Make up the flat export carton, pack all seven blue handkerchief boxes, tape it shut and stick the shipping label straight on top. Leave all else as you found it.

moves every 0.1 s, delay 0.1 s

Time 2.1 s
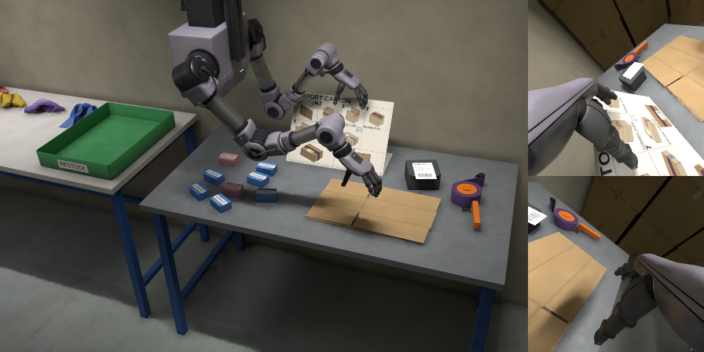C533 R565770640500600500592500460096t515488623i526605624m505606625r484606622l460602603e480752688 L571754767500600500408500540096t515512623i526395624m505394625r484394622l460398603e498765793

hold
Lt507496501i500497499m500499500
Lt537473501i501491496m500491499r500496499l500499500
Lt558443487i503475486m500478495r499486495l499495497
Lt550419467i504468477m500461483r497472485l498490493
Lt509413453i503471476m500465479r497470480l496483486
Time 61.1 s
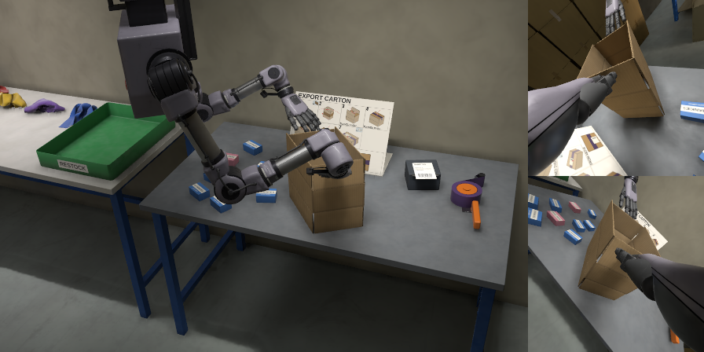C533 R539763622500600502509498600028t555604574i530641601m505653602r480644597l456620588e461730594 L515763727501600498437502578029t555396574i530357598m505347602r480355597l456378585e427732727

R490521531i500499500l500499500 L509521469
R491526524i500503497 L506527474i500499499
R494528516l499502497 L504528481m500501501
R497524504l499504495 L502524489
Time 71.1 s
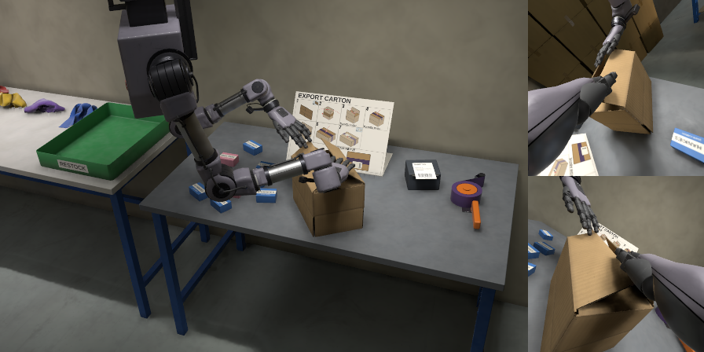C533 R541772647502591541535461585028t555604574i530644596m505650606r480644598l456622584e454733599 L504765711508599493429511570024t556396574i530358598m505357613r480356598l456378585e410736709

Rm500499501 Lm500491491
Rm500500501l500500501 Lm500492492
R502493500m500501500 L500492500
R507474502m500499501 L500474500
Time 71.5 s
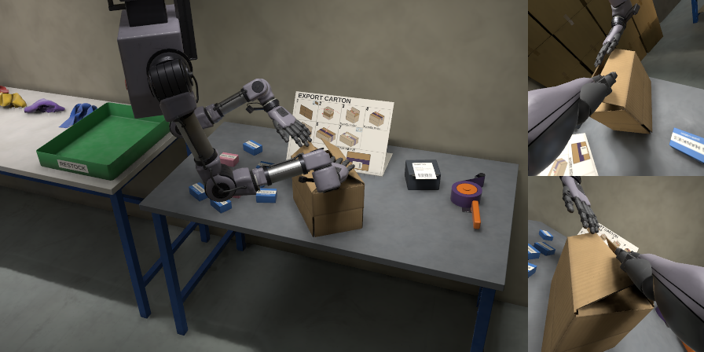C533 R540772647502591541535461585028t555604574i530643597m505651605r480644598l456622585e453733599 L504765711508599493429510570029t556396574i530357597m505348603r480355598l456378585e411736709

R512461503m500500499 L501462500
R512465503m500501498 L501466500
R507478502m500504496 L500479500
R502490501m500503497 L499490500
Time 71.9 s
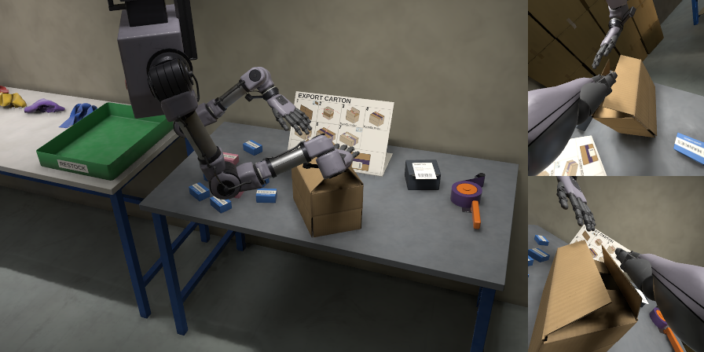C533 R544758648502591540535462585028t555604574i530643597m505652604r480644598l456622586e458731601 L504751711508599493429511570029t556396574i530357597m505347602r480355598l456378585e415736710

hold
hold
Rm500499500
Rt502499501
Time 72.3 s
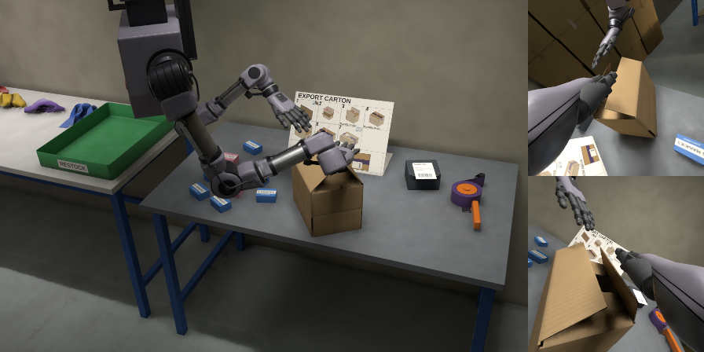C533 R545757648502591540535462585028t555604574i530643597m505651605r480644598l456622586e458731601 L504750711508599493429510570029t556396574i530357597m505347602r480355598l456378585e415736710

Rt520482509i500498502m500499500
Rt528447527i499494505m500496500r500498501l500501499
Rt507409539i499492505m500489501r501495502l500502498
Rt460389531i499494504m500483500r501491503l499502497
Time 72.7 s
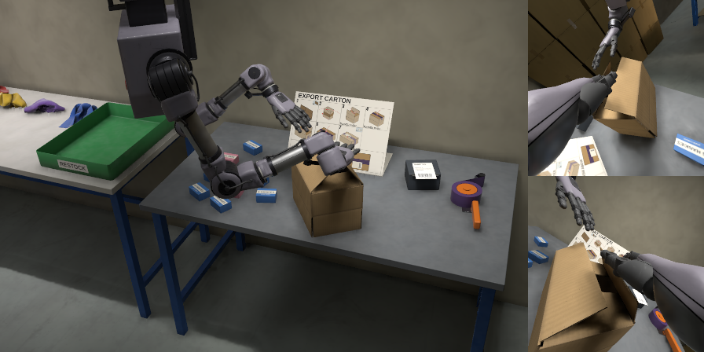C533 R545757648502591540535462585054t580573592i530639601m505646610r480643599l456623585e458731601 L504750711508599493429510570029t556396574i530357597m505347602r480355598l456378585e415736710

Rt438411510i500495502m500490496r501494501l500502497
Rt448445491m500498495
Rt477477489r500498500
Rt490489491m500501498
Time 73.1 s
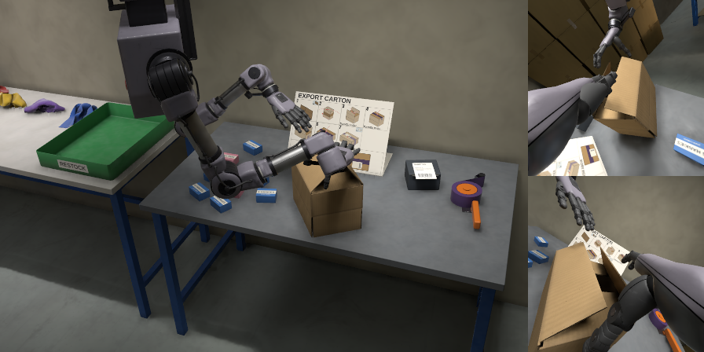C533 R544757648502591540535462585096t522468614i529632604m505633606r481635601l455623584e458731601 L504750711507599493429510570029t556396574i530357597m505347602r480355598l456378585e415736710

Rr500498501
R500499499500501501500t497499498 L500499500500499500500
R500496492499503503500 L498496501500498500500
R500493483497506506500 L496493501499496500500
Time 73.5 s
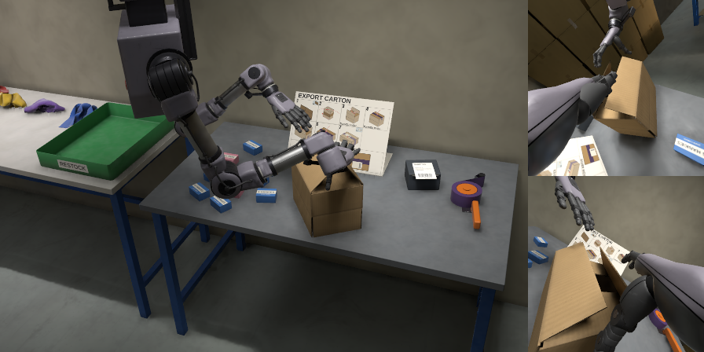C533 R545757648501591540536462585096t516462607i529632604m505633605r481633602l455623584e458731601 L504750711508599493429510569029t556396574i530357597m505347602r480355598l456378585e415736710

R499490469495510511500 L493490503499493500500
R498489457494514516500 L491489505499490501500
R497492448492518518500 L488493505499488501500
R496497446492519518500 L487499505498487501500
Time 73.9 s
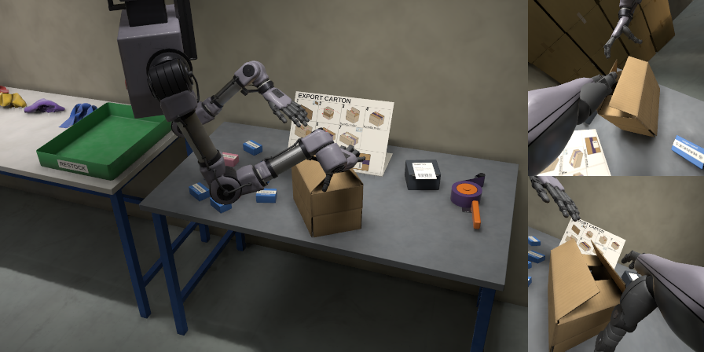C533 R544753634491594534555476580096t516462606i529632604m505633605r481633602l455623584e458731593 L501746712508599492421511561029t556396574i530357597m505347602r480355598l456378585e412736710

R495500443492520518500 L486502506499487500500
R495501443492520517500 L486503506499488500500
R495500442492521515500 L486504506499489500500
R494501443493521514500 L486505507500489500500
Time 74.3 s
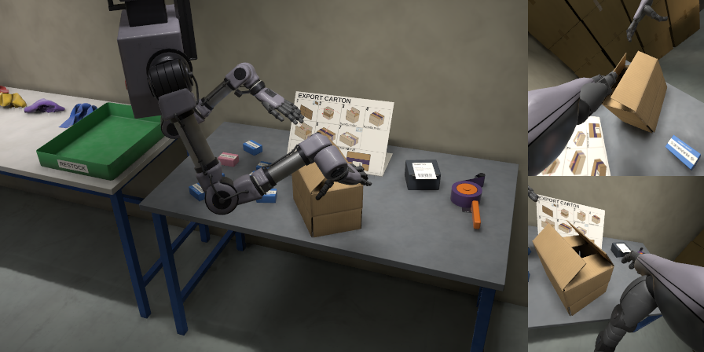C533 R542753610477593527579501562096t516462606i529632604m505633605r481633602l455623584e457728576 L495746714509599491412512545029t556396574i530357597m505347602r480355598l456378585e403736709

R494502444493521512500 L486505507500490500500
R494501443492520511500 L486505506500490499500
R493500444492520510500 L486505508500490499500
R493501444492520509500 L485505507500490499500
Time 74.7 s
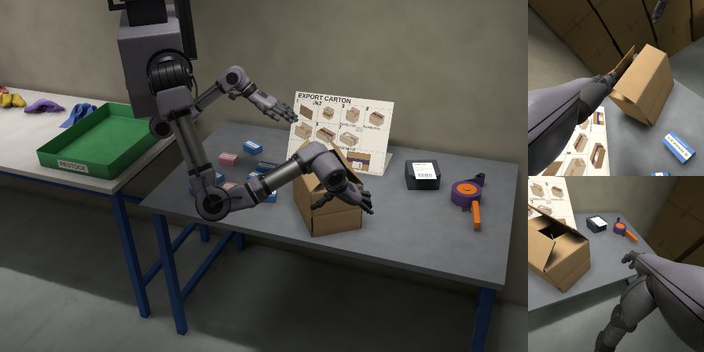C533 R540753587469592525591521535096t516462606i529632604m505633605r481633602l455623584e454721557 L489748717511599492406513532029t556396574i530357597m505347602r480355598l456378585e393734707

R493501443493521508500 L485505507501491499500
R493501442493521507500 L485504507501491499500
R492500443492520506500 L485504506501492499500
R492500443492521506500 L485505507500492498500
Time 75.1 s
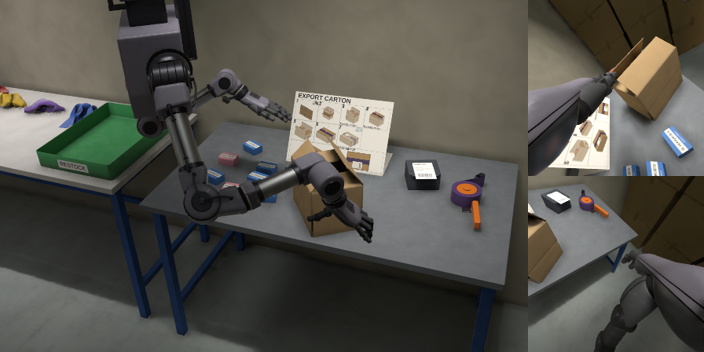C533 R537753560467591525594535500096t516462606i529632604m505633605r481633602l455623584e448708537 L483750720514599494403515517029t556396574i530357597m505347602r480355598l456378585e380730704

R492500443492521505500 L485505507500492498500
R493500443492520503500 L485504507501492498500
R493500442491520502500 L485504506501492498500
R492500442491520501500 L484505506501492498500
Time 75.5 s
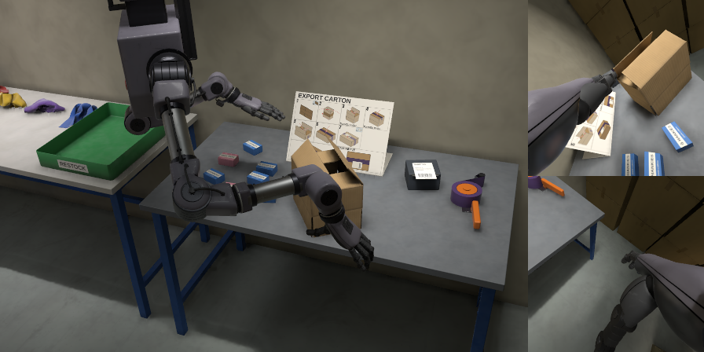C533 R535753539469592525588538473096t516462606i529632604m505633605r481633602l455623584e446698529 L477752723517598496402517508029t556396574i530357597m505347602r480355598l456378585e373727704

R492501444491520501500 L484504507501493498500
R492501443491520500500 L484504506501494497500
R493500444491520498500 L485504506501494497500
R493500443490520497500 L484505506501494497500
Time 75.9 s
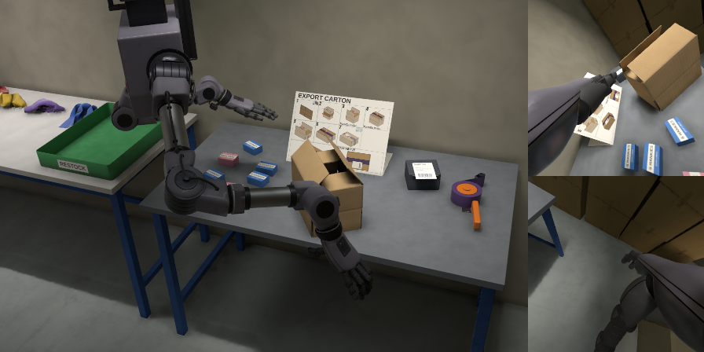C533 R532754515475594522576533444096t516462606i529632604m505633605r481633602l455623584e443687522 L471753725521598499402521498029t556396574i530357597m505347602r480355598l456378585e363721702

R493500444490519497500 L485505505501494497500
R493501444490519496500 L484505505501494497500
R493501444490519495500 L484504504501495497500
R494501445489519494500 L484504504501495497500
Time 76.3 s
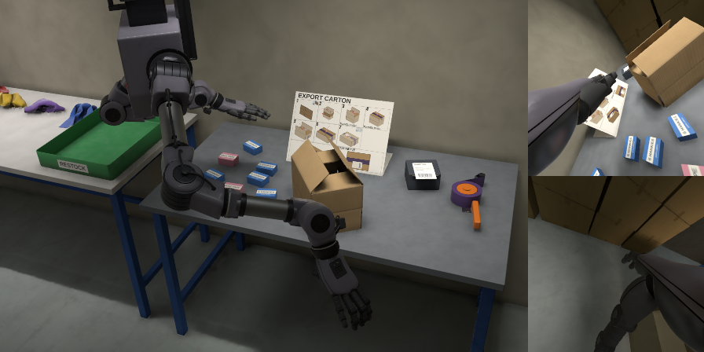C533 R530754492485598515559521422096t516462606i529632604m505633605r481633602l455623584e443682520 L465755727525597502404525490029t556396574i530357597m505347602r480355598l456378585e354714700

R495501448489518493500 L485504505501495496500
R496501453490515493500 L487505503501496496500
R497502464492512494500 L489504502501497497500
R498502477494508496500 L493502501
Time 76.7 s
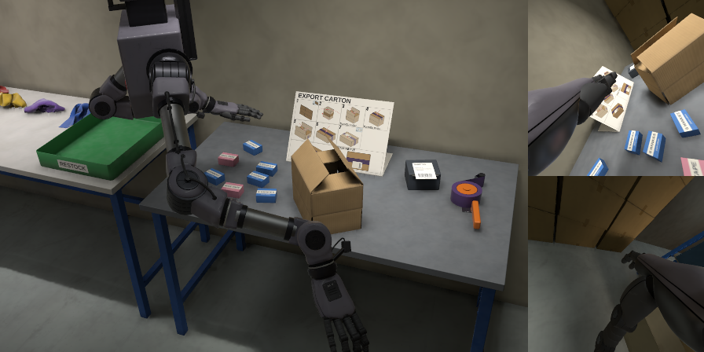C533 R529754470497600504540505408096t516462606i529632604m505633605r481633602l455623584e445687522 L459757729530595505406530485029t556396574i530357597m505347602r480355598l456378585e347707698

R500501489
hold
hold
hold
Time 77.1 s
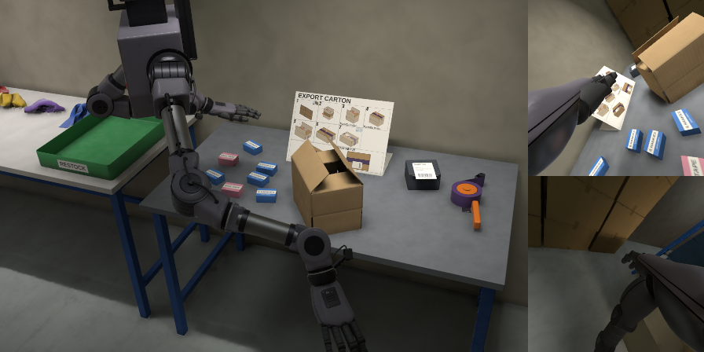C533 R529754466500600500535500406096t516462606i529632604m505633605r481633602l455623584e446690524 L458757729530595505406531484029t556396574i530357597m505347602r480355598l456378585e345705698

B501501501
B506505510
B516513526
B527522544
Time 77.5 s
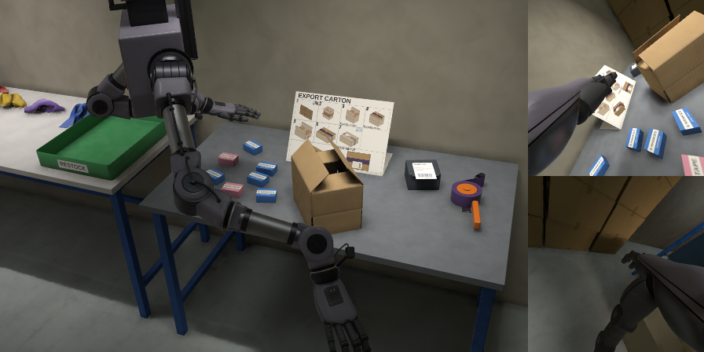C533 R533754469500600500536500407096t516462606i529632604m505633605r481633602l455623584e448690525 L457758731530595506406530482029t556396574i530357597m505347602r480355598l456378585e345705698

R503500503 B536530557
B542536566
B545539572
B544538571
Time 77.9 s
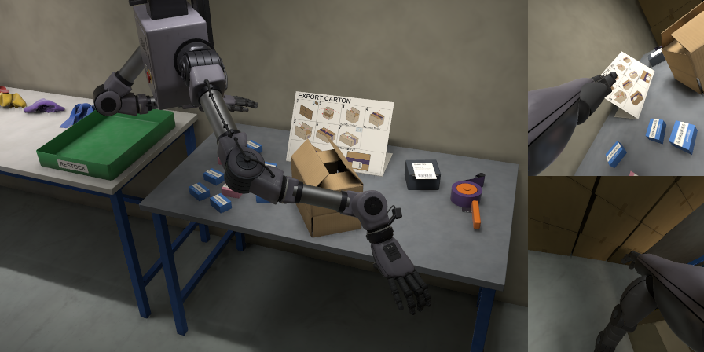C533 R574754508500600500551500414096t516462606i529632604m505633605r481633602l455623584e478690546 L456757753529595511411531467029t556396574i530357597m505347602r480355598l456378585e350705701

B541536568
B535530557
B526522542
B516513526
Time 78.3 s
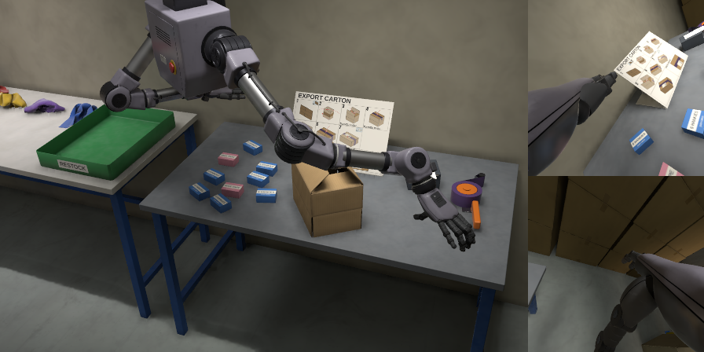C533 R613754561500600500567500426096t516462606i529632604m505633605r481633602l455623584e514691584 L449757779526595516419531450029t556396574i530357597m505347602r480355598l456378585e356705708

B507505512
B510503514
B522507528
L502499503 B536512546
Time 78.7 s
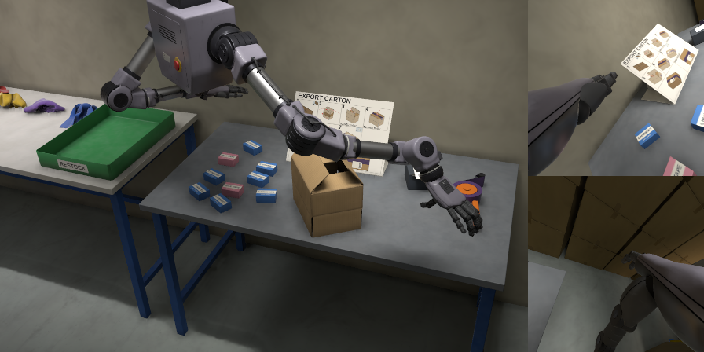C533 R621754574500600499571500429096t516462606i529632604m505633605r481633602l455623584e523690593 L447758783525595517421530446029t556396574i530357597m505347602r480355598l456378585e358705708

B548517560
B554519568
B557522573
B554522571
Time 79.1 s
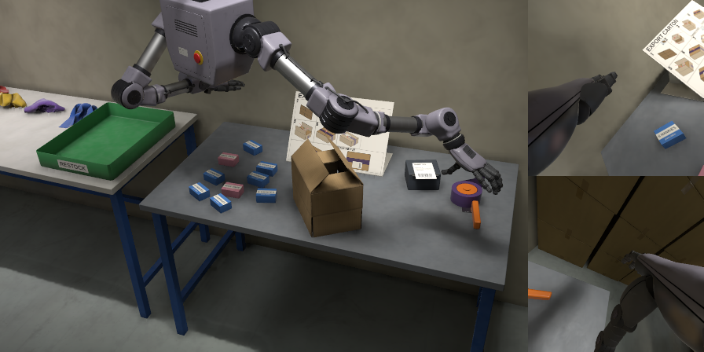C533 R649754621500600500581500441096t516462606i529632604m505633605r481633602l455623584e544690618 L444757800522595521431531434029t556396574i530357597m505347602r480355598l456378585e366705711

B548520563
B540515552
B529510537
B514504518
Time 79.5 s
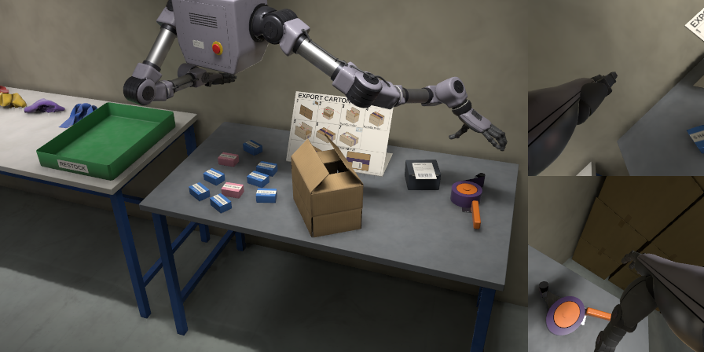C533 R670754676500600500590500456096t516462606i529632604m505633605r481633602l455623584e568691658 L437757818519595525443531424029t556396574i530357597m505347602r480355598l456378585e376705716

hold
hold
hold
hold
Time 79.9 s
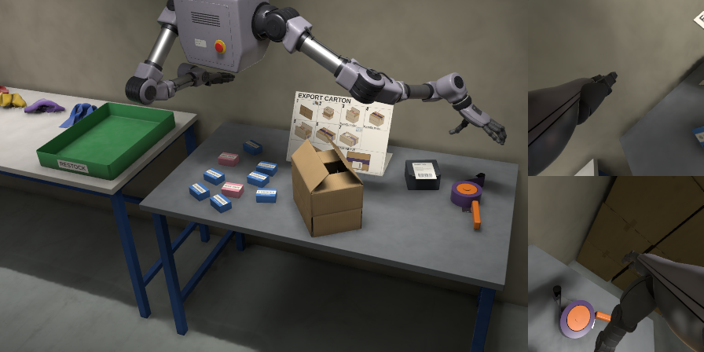C533 R671754681500600499591500458096t516462606i529632604m505633605r481633602l455623584e571690665 L436757818518595525444531423029t556396574i530357597m505347602r480355598l456378585e377705717

hold
hold
R500501500 L500501500
R500505500e500505500 L500504500e500504500
R500511500e500511500 L500511500e500511500
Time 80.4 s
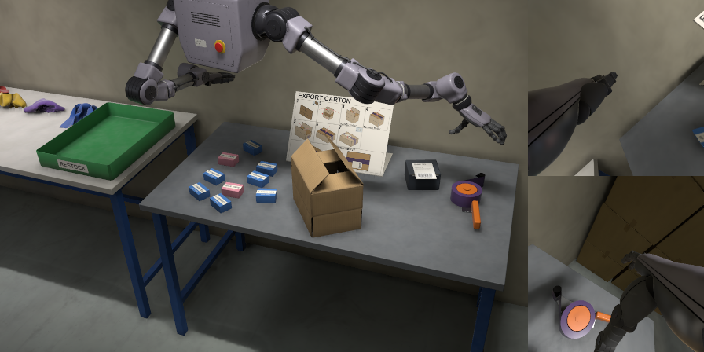C533 R671754681500600500591500458096t516462606i529632604m505633605r481633602l455623584e571691665 L436758818518595525445531423029t556396574i530357597m505347602r480355598l456378585e377705717

R500518500e500518500 L500518500e500518500
R500523500e500523502 L500523500e500521500
R500527500e499527504 L500527500e500523501
R500525501e499525502 L500525500e500522500
